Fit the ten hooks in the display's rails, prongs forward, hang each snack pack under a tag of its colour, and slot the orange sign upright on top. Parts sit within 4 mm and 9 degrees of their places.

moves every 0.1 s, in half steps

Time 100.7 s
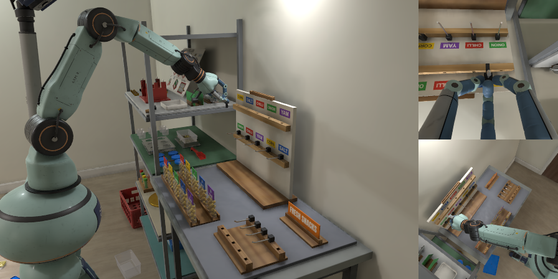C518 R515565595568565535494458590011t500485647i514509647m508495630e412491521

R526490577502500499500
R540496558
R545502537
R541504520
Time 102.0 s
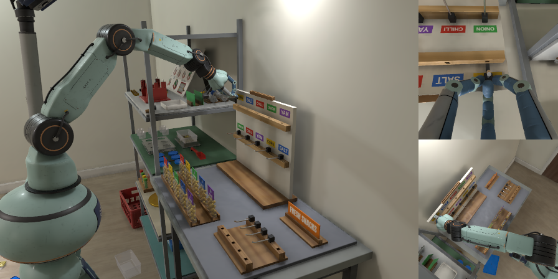C518 R526564610568564535495457590011t500485647i514509647m508495630e422502532

R508504504502504499500
R508502504
R509502503500502500500
R509506503500502500500
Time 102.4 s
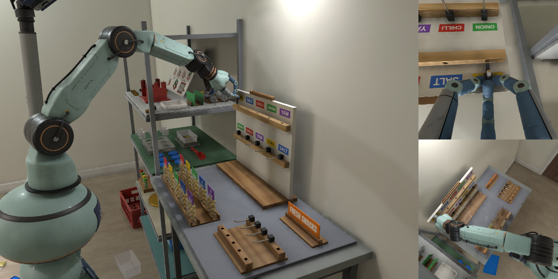C518 R528565610569564534497457590011t500485647i514509647m508495630e423503533

R507508503
R504508502500502500500
R500508500
R500510500
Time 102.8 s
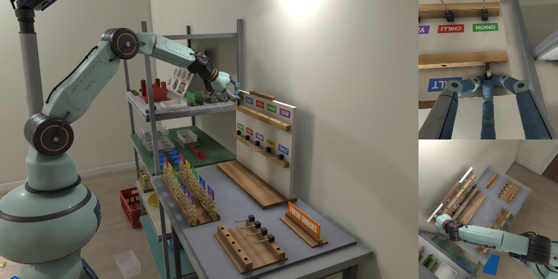C518 R529567611570564533498457590011t500485647i514509647m508495630e424505534

R500510500
R500512500
R500510500
R500510500
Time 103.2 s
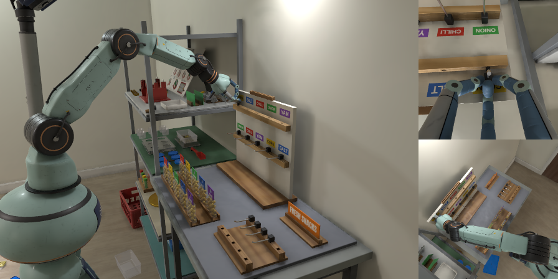C518 R529569611570564533498457590011t500485647i514509647m508495630e424505534

R500510500
R500512500
R500512500
R500508500
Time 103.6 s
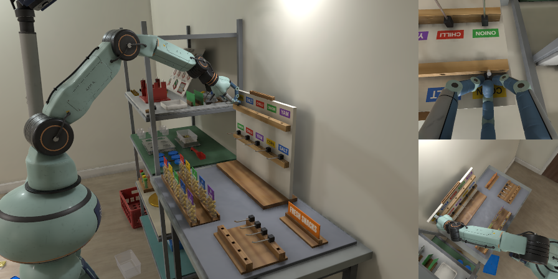C518 R529571611570564533498457590011t500485647i514509647m508495630e424506534

hold
hold
Rt500488500i506504500
Rt500491497i508505499
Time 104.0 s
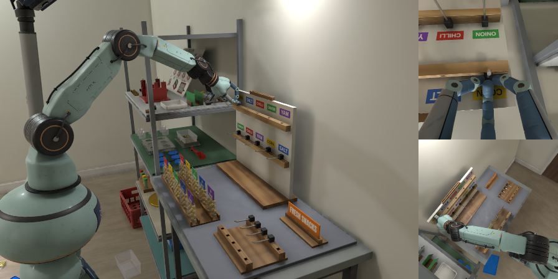C518 R529572611570564533498457590013t500483647i514509647m508495630e425506535

Rt500491497
Rt500493499i505503500
Rt500498502i501500501
Rt500501502i499499500
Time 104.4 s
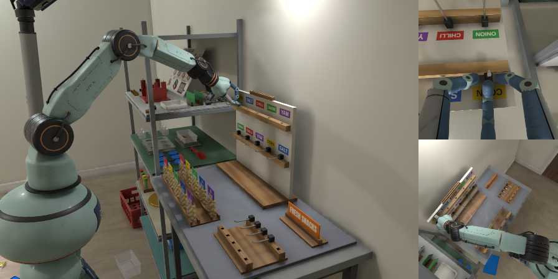C518 R529572611570564533498457590025t500473645i522513646m508495630e425506534

Rt500503502i498498500
hold
hold
hold
hold
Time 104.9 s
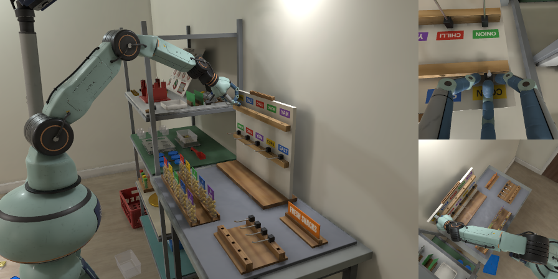C518 R529572611570564533498457590022t500476647i520511646m508495630e425506534

R487484495
R472464488
R465456478
R467460467
